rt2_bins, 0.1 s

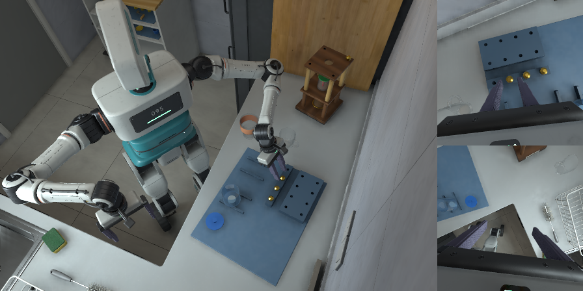R 429 -272 1095, 0 0 -100, 0 -100 0, 128. L 461 338 843, 32 12 -94, 33 -94 0, 42. Base. Camera 981 -167 2198, -49 23 -84, 55 83 -10

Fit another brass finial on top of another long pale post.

0 128 128 128 128 128 128 0 129 129 125 128 128 128 172 128 128 128
